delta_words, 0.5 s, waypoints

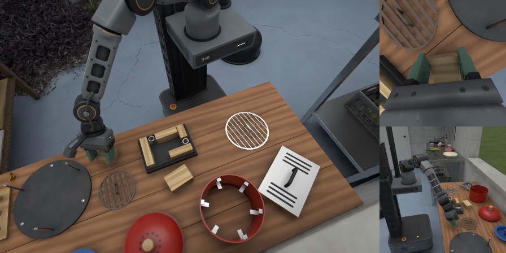R -338 630 239, -6 87 -49, -99 1 14, 54. Base. Camera 1434, -5 87 48, 100 6 0

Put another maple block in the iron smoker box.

R right 17 up 37 away 3 tipnear 1 ccw 2 tipleft 1 close 10 B500500500
